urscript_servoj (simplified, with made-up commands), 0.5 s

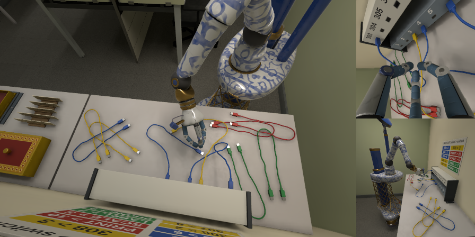R joints 9 31 -11 117 84 53 40, 564 32 944, 47 62 -63, -36 -52 -78, 11, tips 0 -14 146, 11 6 147, -12 7 147. Torso joints 525. Base. Camera 742 92 1566, -32 -28 -90, -56 83 -5
servoj([0.1517, 0.5443, -0.1911, 2.0418, 1.4638, 0.9262, 0.7048])
rq_move(234)
set_thumb([0.000, -0.014, 0.146])
set_index([0.011, 0.006, 0.147])
set_middle([-0.012, 0.007, 0.147])
set_torso([0.525])
set_base([0.000, 0.000, 0.0000])

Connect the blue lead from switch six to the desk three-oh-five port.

servoj([0.2381, 0.9253, -0.2231, 1.5436, 1.0159, 1.3267, 0.6064])
rq_move(220)
set_thumb([0.000, -0.020, 0.147])
set_index([0.017, 0.010, 0.146])
set_middle([-0.017, 0.010, 0.146])
set_torso([0.526])
set_base([0.000, 0.000, -0.0001])
